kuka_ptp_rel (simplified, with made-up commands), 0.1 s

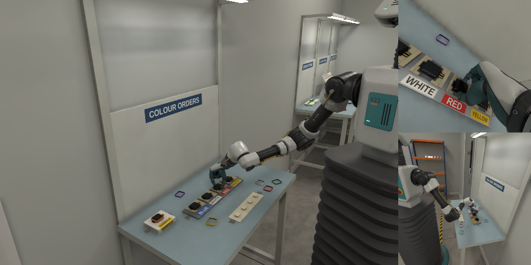R joints -10 36 95 1 -69 71, 366 -517 34, 0 1 -100, 50 -87 -1, 18, tips 15 23 124, 15 67 125, 7 45 63, -10 42 56, -22 42 51. Torso joints 447. Base. Camera 887 488 694, -37 -87 -33, -91 41 -4

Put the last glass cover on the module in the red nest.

PTP_REL {A1 0.05, A2 -0.16, A3 -0.11, A4 -0.14, A5 0.07, A6 -0.04}
GRIP(3.0)
SET_thumb({thumb_x -0.4, thumb_y -3.8, thumb_z 1.0})
SET_index({index_x -0.6, index_y 3.5, index_z 1.1})
